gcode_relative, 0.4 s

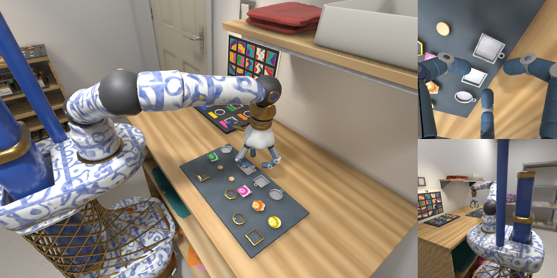R 450 -388 56, 0 0 -100, 100 -7 0, 45, tips 0 -31 132, 26 15 133, -26 15 133. Base. Camera 66 -732 556, 42 66 -63, 84 -55 -2

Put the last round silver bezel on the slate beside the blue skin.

G91 G1 X-7.1 Y-84.8 Z-1.3 A0.3 B-0.3 C-4.8 S44.9
